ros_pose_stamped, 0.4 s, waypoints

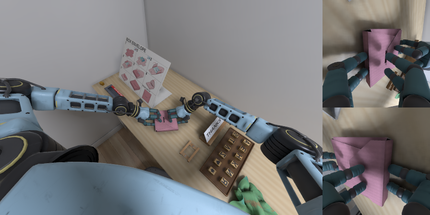R 434 56 10, -22 49 -84, 35 -76 -54, 37, tips 19 -26 111, 19 27 111, -19 27 111, -19 -26 111. L 393 143 40, 29 -63 -72, 30 -66 69, 34, tips 18 25 131, 19 -25 131, -19 -25 131, -19 25 131. Base. Camera 122 24 586, 54 18 -82, 31 -95 0
right_pose: {position: {x: 0.4336, y: 0.0557, z: 0.0105}, orientation: {x: -0.937, y: -0.205, z: 0.057, w: 0.276}}
right_gripper: {position: 0.0366}
right_thumb: {thumb_x: 0.0189, thumb_y: -0.0263, thumb_z: 0.1106}
right_index: {index_x: 0.0186, index_y: 0.0265, index_z: 0.1108}
right_middle: {middle_x: -0.0186, middle_y: 0.0266, middle_z: 0.1108}
right_ring: {ring_x: -0.0186, ring_y: -0.0265, ring_z: 0.1108}
left_pose: {position: {x: 0.3932, y: 0.1432, z: 0.0396}, orientation: {x: 0.907, y: 0.196, z: 0.079, w: 0.364}}
left_gripper: {position: 0.0338}
left_thumb: {thumb_x: 0.0182, thumb_y: 0.0249, thumb_z: 0.1312}
left_index: {index_x: 0.0186, index_y: -0.0251, index_z: 0.1308}
left_middle: {middle_x: -0.0186, middle_y: -0.0252, middle_z: 0.1309}
left_ring: {ring_x: -0.0186, ring_y: 0.0251, ring_z: 0.1314}
base: {forward: 0.0000, left: 0.0000, turn_left: 0.000}

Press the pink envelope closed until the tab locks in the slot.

right_pose: {position: {x: 0.4337, y: 0.0562, z: 0.0118}, orientation: {x: -0.937, y: -0.205, z: 0.057, w: 0.278}}
right_gripper: {position: 0.0371}
right_thumb: {thumb_x: 0.0189, thumb_y: -0.0264, thumb_z: 0.1106}
right_index: {index_x: 0.0186, index_y: 0.0265, index_z: 0.1107}
right_middle: {middle_x: -0.0186, middle_y: 0.0262, middle_z: 0.1104}
right_ring: {ring_x: -0.0186, ring_y: -0.0263, ring_z: 0.1116}
left_pose: {position: {x: 0.3929, y: 0.1448, z: 0.0310}, orientation: {x: 0.919, y: 0.199, z: 0.071, w: 0.333}}
left_gripper: {position: 0.0316}
left_thumb: {thumb_x: 0.0181, thumb_y: 0.0248, thumb_z: 0.1312}
left_index: {index_x: 0.0186, index_y: -0.0229, index_z: 0.1304}
left_middle: {middle_x: -0.0186, middle_y: -0.0231, middle_z: 0.1308}
left_ring: {ring_x: -0.0186, ring_y: 0.0250, ring_z: 0.1314}
base: {forward: 0.0000, left: -0.0001, turn_left: 0.000}
